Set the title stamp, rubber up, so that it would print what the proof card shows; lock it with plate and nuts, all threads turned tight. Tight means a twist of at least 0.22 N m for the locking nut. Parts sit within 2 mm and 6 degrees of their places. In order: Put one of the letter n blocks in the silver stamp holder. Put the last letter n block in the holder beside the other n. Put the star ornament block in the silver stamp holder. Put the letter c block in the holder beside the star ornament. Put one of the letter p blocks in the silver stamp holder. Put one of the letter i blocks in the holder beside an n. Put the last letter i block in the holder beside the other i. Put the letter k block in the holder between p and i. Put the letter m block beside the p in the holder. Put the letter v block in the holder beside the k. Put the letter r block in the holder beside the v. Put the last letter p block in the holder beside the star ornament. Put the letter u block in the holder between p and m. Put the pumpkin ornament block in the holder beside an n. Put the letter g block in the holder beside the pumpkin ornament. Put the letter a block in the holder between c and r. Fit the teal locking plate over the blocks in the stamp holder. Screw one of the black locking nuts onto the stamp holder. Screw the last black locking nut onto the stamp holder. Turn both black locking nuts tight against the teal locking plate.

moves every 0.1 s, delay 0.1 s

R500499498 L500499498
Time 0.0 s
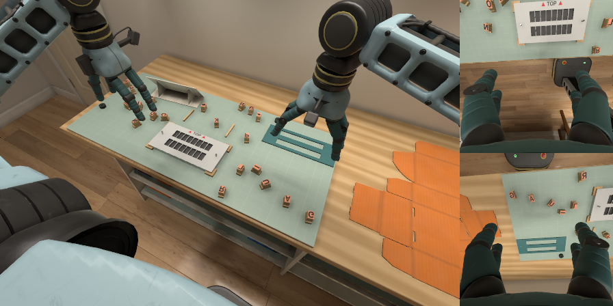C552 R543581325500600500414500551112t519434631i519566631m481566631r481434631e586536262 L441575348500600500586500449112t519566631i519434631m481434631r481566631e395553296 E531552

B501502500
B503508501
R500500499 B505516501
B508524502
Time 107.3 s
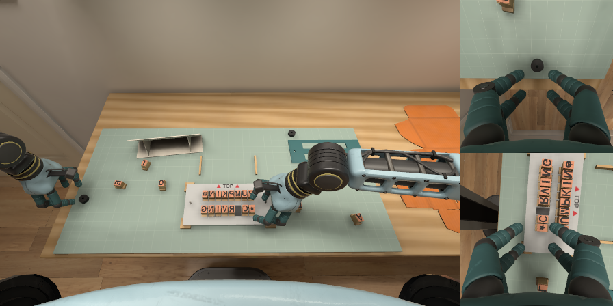C557 R526631292458591496490500599038t519473631i519527631m481527631r481473631e616562272 L389637305500600500501500400034t519525631i519474631m481475631r481525631e375546238 E500557

R591500494500494500500
R591500494500495499500
R591500494500495499500
R587500493500495499500
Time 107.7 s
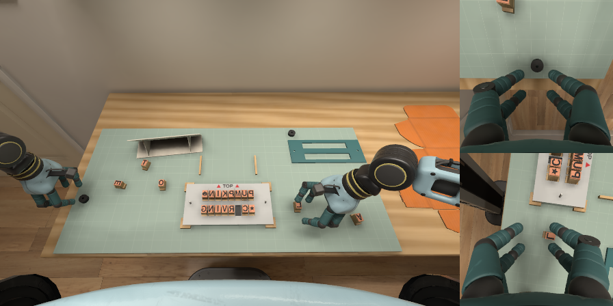C557 R556631291458590493483499599038t519473631i519527631m481527631r481473631e628552248 L389637305500600500501500400034t519525631i519474631m481475631r481525631e375546238 E500557

R581500494500495499500
R568501495500496499500
R553504496499497499500
R535506497499498500500
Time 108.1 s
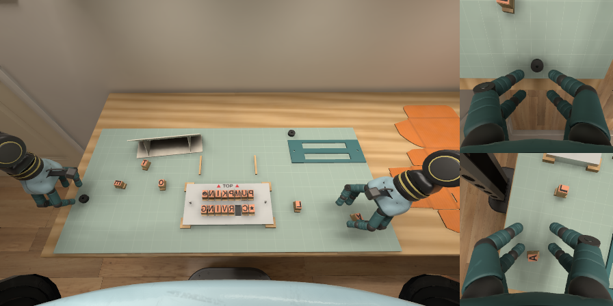C557 R579631290458591492479499598038t519473631i519527631m481527631r481473631e630545233 L389637305500600500501500400034t519525631i519474631m481475631r481525631e375546238 E500557

R519504498
R508502498500499499500
hold
hold
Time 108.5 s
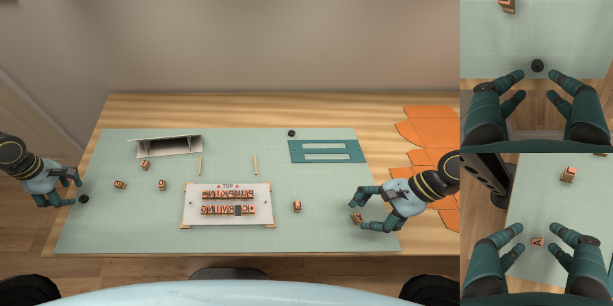C557 R588632289458590490477500597038t519473631i519527631m481527631r481473631e630544231 L389637305500600500501500400034t519525631i519474631m481475631r481525631e375546238 E500557

hold
R500504500t500503500i500497500m500497500r500503500
R499508500t500505499i500492498m500493499r500507499
R498513501500499501500t500503500i500497500m500497500r500503500
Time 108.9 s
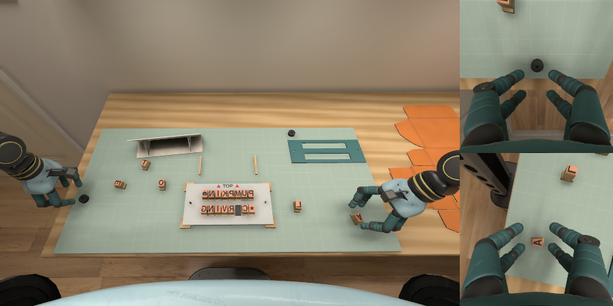C557 R588632289459591490477500597038t519473631i519527631m481527631r481473631e630544231 L389637305500600500501500400034t519525631i519474631m481475631r481525631e375546238 E500557

R498517501t500506499i500491498m500492499r500508499
R499518500t500499501i500501501m500501501r500499501
R499517499
R500512499i500504501
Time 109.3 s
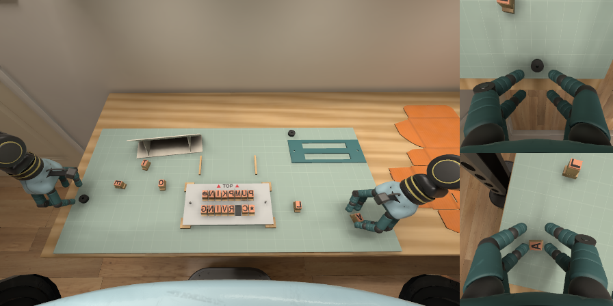C557 R587637290458590490476500597025t519479631i519520630m481521630r481479630e630546234 L389637305500600500501500400034t519525631i519474631m481475631r481525631e375546238 E500557

R500508499t500499500m500502500
hold
hold
hold
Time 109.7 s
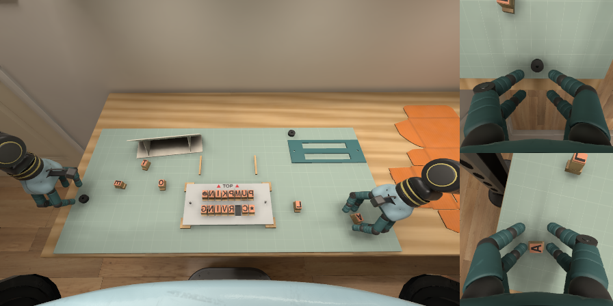C557 R587641289459590490476500597032t519476631i519524631m481524631r481477631e630547236 L389637305500600500501500400034t519525631i519474631m481475631r481525631e375546238 E500557

hold
R500500499t500506500i500495500m500495500r500505500
R500501499
Rt500506500i500495500r500505500
Rt500504500i500495500m500495500r500505500
Rt500504499i500495499m500496499r500505499
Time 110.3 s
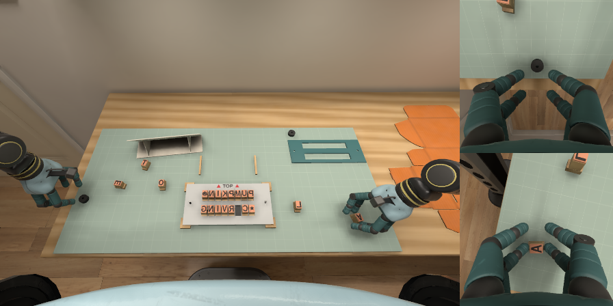C557 R587641289459590490476500597022t519482631i519520631m481520631r481481631e630547236 L389637305500600500501500400034t519525631i519474631m481475631r481525631e375546238 E500557

R500499500t500508497i500488496m500489496r500512496
R500495500t500501500i500499500m500497500r500502500
R500490499t500498501
R500483499
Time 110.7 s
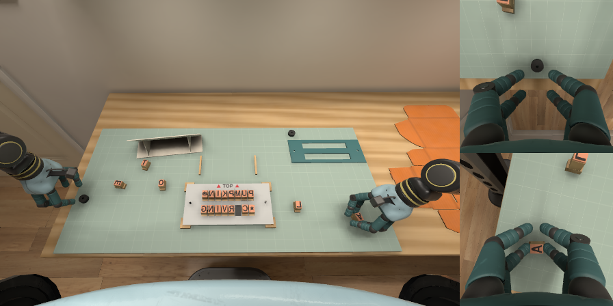C557 R587641289459590490476500597008t519488630i519512629m481518631r481483631e630547236 L389637305500600500501500400034t519525631i519474631m481475631r481525631e375546238 E500557

R499476499500499500500m500497500
R494472499500494499500m500496500r500503499e500497492
R487471499500486499500e500500500
R475479498500474498500m500496499r500504499
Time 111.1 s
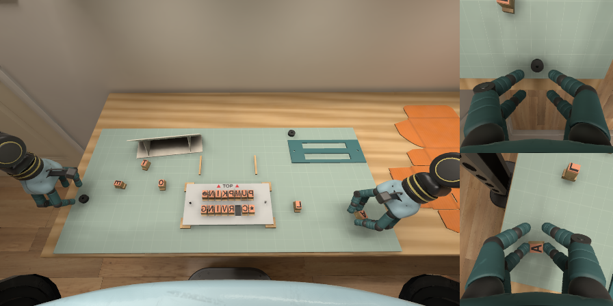C557 R586634290459591489474500597016t519484631i519516631m481518632r481482632e630545233 L389637305500600500501500400034t519525631i519474631m481475631r481525631e375546238 E500557

R465489499500463498500
R455496498500452497500m500496498
R449499499500445496500m500496498r500505499e489521565
R446500499501441496500r500505498e481520573
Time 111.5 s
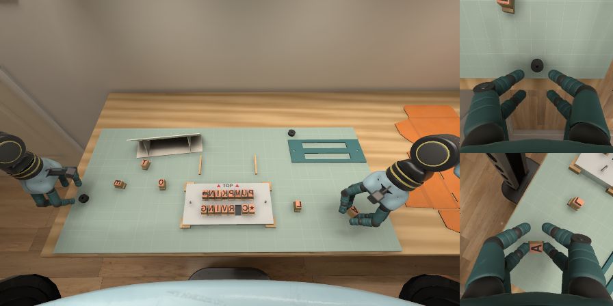C557 R577629289468592476441501581016t519484631i519516631m481517632r481482632e630548242 L389636305500600500501500400034t519525631i519474631m481475631r481525631e375546238 E500557

R446499499502439496500m500495498
R446499499503439496500r500505498
R446499500503439497500r500506498
R446500501504439498500
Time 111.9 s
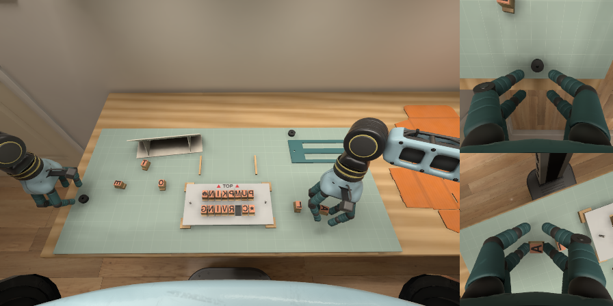C557 R559629288495593464403504524016t519484631i519516631m481517631r481482631e622555266 L389637305500600500501500400034t519525631i519474631m481475631r481525631e375546238 E500557

R446500502504439499500
R446500503504439499500m500494498e437509554
R446500504504439500500r500507498e434504547
R446500506504439501500e434499539
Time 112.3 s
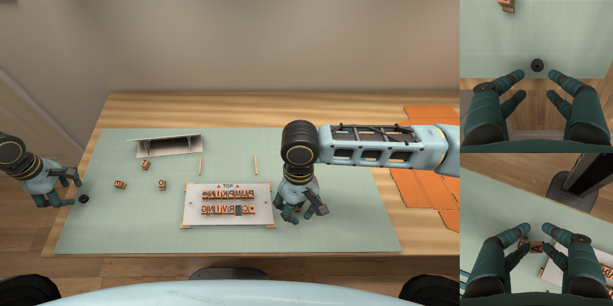C557 R542629289521594473411507455016t519484631i519516631m481517631r481483631e603561287 L389637304500600500501500400034t519525631i519474631m481475631r481525631e375546238 E500557

R447500506504440502500
R450499507504444502500r500507498
R455500506504449503500m500493498
R464503505503460502500r500508498
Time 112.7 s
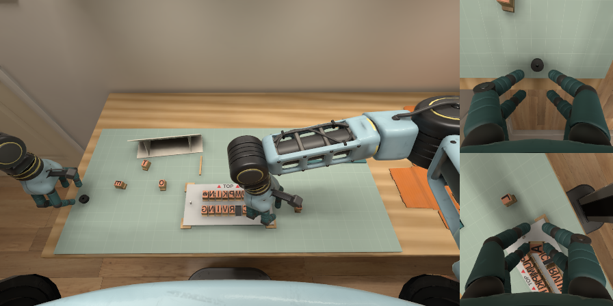C557 R525630292531595496460509409016t519484631i519516631m481517631r481483631e582560298 L389637304500600500501500400034t519525631i519474631m481475631r481525631e375546238 E500557

R474506503502471502500
R485506502501483502500
hold
Rm500492498
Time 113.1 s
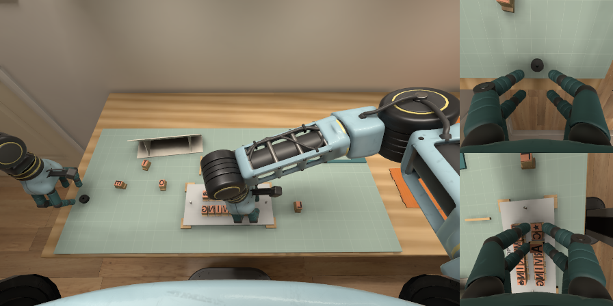C557 R515631294529595509496511401016t519484631i519516631m481517631r481483631e572560301 L390637304500600500501500400034t519525631i519474631m481475631r481525631e375546238 E500557

Rr500508497
hold
hold
R500507499500500500500m500491497r500508497
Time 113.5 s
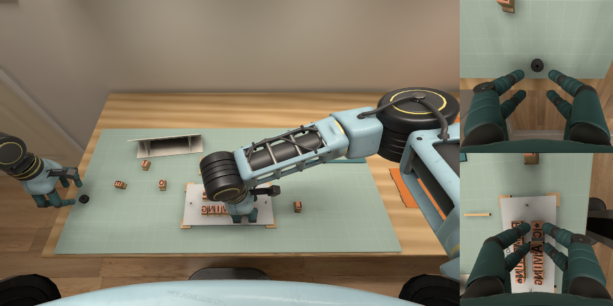C557 R514632294527596511500511401016t519484631i519516631m481517632r481483631e572560301 L389637305500600500501500400034t519525631i519474631m481475631r481525631e375546238 E500557

R500513499
R499517500500499500500r500509497
R500515500
R501512500m500490497
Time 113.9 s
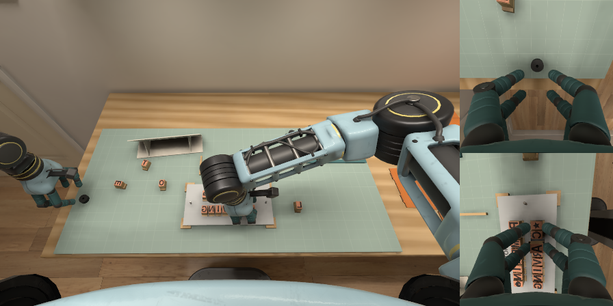C557 R513635295527596511500511401016t519484631i519516631m481517632r481483631e571562301 L389637305500600500501500400034t519525631i519474631m481475631r481525631e375546238 E500557

R501507499
R502504498
R503502497500500500500m500490496
R502502497498500497500
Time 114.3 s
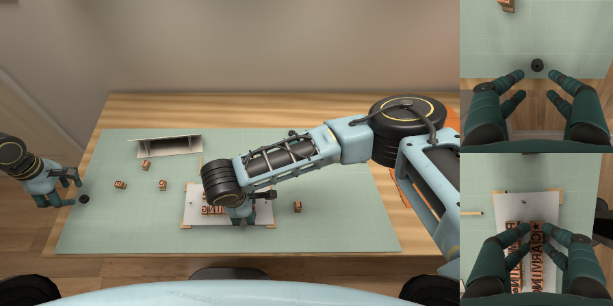C557 R513638295527596511501511401016t519484631i519516631m481517632r481483631e570563300 L389637304500600500501500400034t519525631i519474631m481475631r481525631e375546238 E500557

R500502499495500493500
R497504502492500488500m500490496
R495505503491500486500
R495503502493500490500r500510497
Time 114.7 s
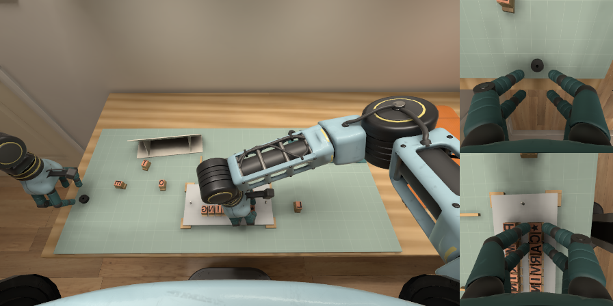C557 R513639294532595508501508400016t519484631i519516631m481516631r481483631e567564300 L389637305500600500501500400034t519525631i519474631m481475631r481525631e375546238 E500557

hold
R500500500m500490497r500511496
hold
hold
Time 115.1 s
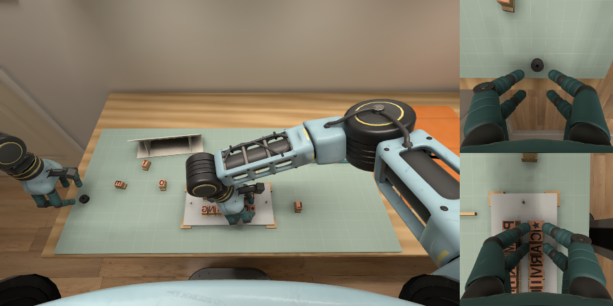C557 R512640295542591501502500400016t519484631i519516631m481516631r481483631e562565300 L390637304500600500501500400034t519525631i519474631m481475631r481525631e375546238 E500557

Rr500511496
Rt500490500i500510500m500500498r500500498
R501498499m500502498r500499498
Rm500504498r500497498
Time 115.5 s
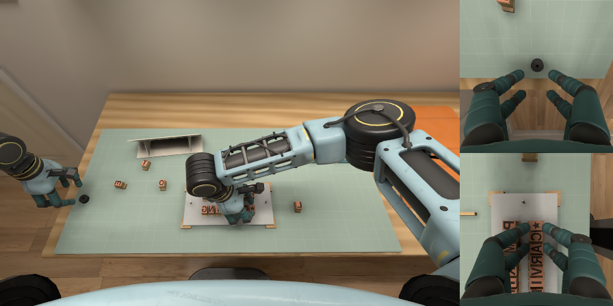C557 R512640295542591501502500400019t519482631i519517631m481517631r481483631e561565300 L389637304500600500501500400034t519525631i519474631m481475631r481525631e375546238 E500557

R501498499m500504499r500496499
R501497499m500505500r500495500
R501494499m500505501r500494501
R501488499m500505502r500495502
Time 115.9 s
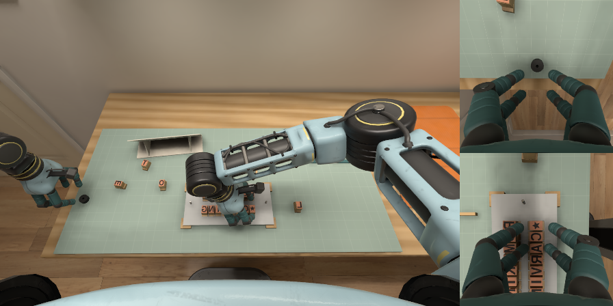C557 R512639295542591501502500400035t519474631i519526631m481521629r481479629e562565300 L390637304500600500501500400034t519525631i519474631m481475631r481525631e375546238 E500557

R501480499
R506478503m500502501
R514481508500500502500
R529488519500500504500
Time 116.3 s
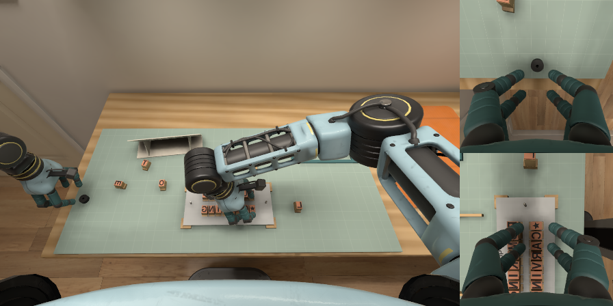C557 R513634295542591501502500400036t519474631i519526631m481526631r481474631e563563301 L390637304500600500501500400034t519525631i519474631m481475631r481525631e375546238 E500557

R545494530500500507500
R561498542500501510500e570482488
R574500551500501512500e578481478
R582501556500500513500
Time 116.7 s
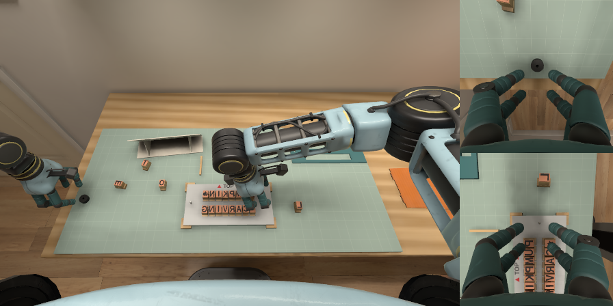C557 R525631304535594500502500400036t519474631i519526631m481526631r481474631e579558300 L390637304500600500501500400034t519525631i519474631m481475631r481525631e375546238 E500557

R585501558500500514500
R586501558501500514500
R587501558501500514500
R584501557501500513500
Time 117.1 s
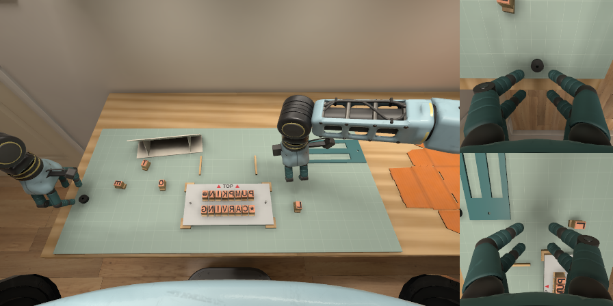C557 R547632321521598499501499400036t519474631i519526631m481526631r481474631e603553288 L389637304500600500501500400034t519525631i519474631m481475631r481525631e375546238 E500557

R578501553501501512500
R565503544501501510500
R550505533502500508500e502503498
R532506521502500505500e499501501
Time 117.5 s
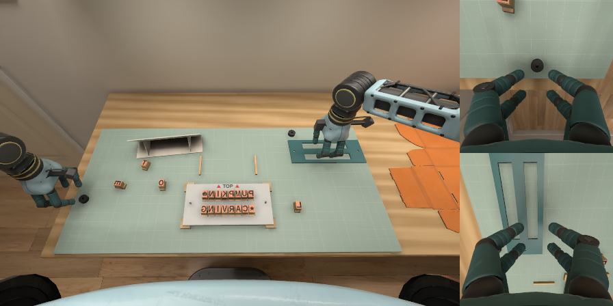C557 R574633340506600499501499400036t519474631i519526631m481526631r481474631e612553280 L389637304500600500501500400034t519525631i519474631m481475631r481525631e375546238 E500557

R517504511
hold
hold
R500500499500500500500
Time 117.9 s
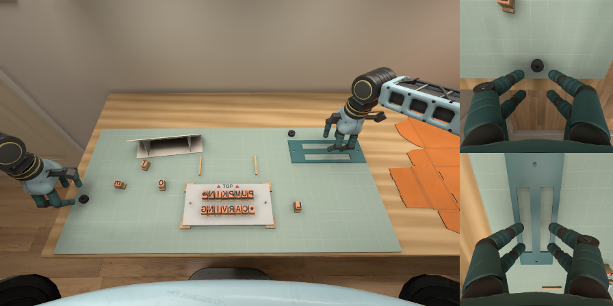C557 R584634348500600500501500400036t519474631i519526631m481526631r481474631e612554280 L389637304500600500501500400034t519525631i519474631m481475631r481525631e375546238 E500557

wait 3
R500499499t500494501i500506501m500506501r500494501
Rt500481503i500519503m500519503r500481503
Rt500470502i500532502m500531502r500469502
Rt500470499i500534499m500532499r500468499
